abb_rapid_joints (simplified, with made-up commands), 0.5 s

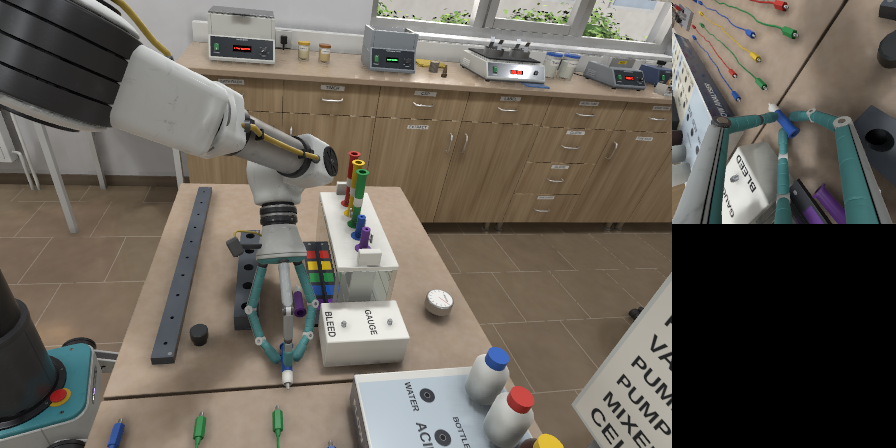R joints 72 34 -107 64 -122 90 142, 535 -407 15, -11 -66 -74, 13 73 -67, 20, tips 0 -17 200, 15 7 199, -15 7 199. Torso joints 471. Base. Camera 409 -776 526, 37 75 -55, 92 -38 10
MoveAbsJ [72.1,33.7,-107.4,63.8,-121.9,90.3,141.5], v10, fine, tool0;
g_MoveTo 20.3;
Set_thumb [0.0,-17.0,199.5];
Set_index [14.7,7.0,198.8];
Set_middle [-14.9,7.0,199.0];
Set_torso [470.9];
Set_base [0.0,0.0,0.0];

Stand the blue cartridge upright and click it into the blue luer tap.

MoveAbsJ [71.9,33.8,-107.4,63.6,-121.9,90.1,141.5], v10, fine, tool0;
g_MoveTo 0.0;
Set_thumb [0.0,-7.3,197.0];
Set_index [3.8,1.9,195.9];
Set_middle [-3.3,2.0,196.0];
Set_base [0.1,-0.2,0.0];
